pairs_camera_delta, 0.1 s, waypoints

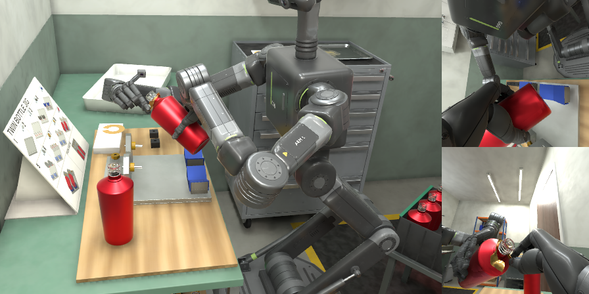R -212 -110 1261, 67 65 -37, -8 -43 -90, 0, tips 14 41 125, 16 53 126, 6 44 68, -10 41 61, -21 40 55. L -99 -47 1254, -50 68 54, -50 28 -82, 70, tips 16 0 125, 21 -85 126, 4 -85 126, -12 -86 122, -27 -88 109. Base. Camera 762, 5 -89 -46

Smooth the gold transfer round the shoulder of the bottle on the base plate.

R: position x=+0 y=-5 z=-1 rotation rx=+1.3 ry=-0.8 rz=+2.8 thumb thumb_x=+1 thumb_y=+6 thumb_z=-2 index index_x=+1 index_y=-5 index_z=-2 middle middle_x=+0 middle_y=+0 middle_z=+0 ring ring_x=+0 ring_y=+0 ring_z=+0 little little_x=+0 little_y=+0 little_z=+0 | L: position x=-3 y=+1 z=+3 rotation rx=+2.5 ry=-1.5 rz=+3.1 grip=-15 thumb thumb_x=-1 thumb_y=-55 thumb_z=-10 index index_x=+0 index_y=+30 index_z=-5 middle middle_x=+0 middle_y=+17 middle_z=-4 ring ring_x=+1 ring_y=+9 ring_z=-1 little little_x=+1 little_y=+3 little_z=+1 | base forward=+0 left=+0 turn_left=+0.0
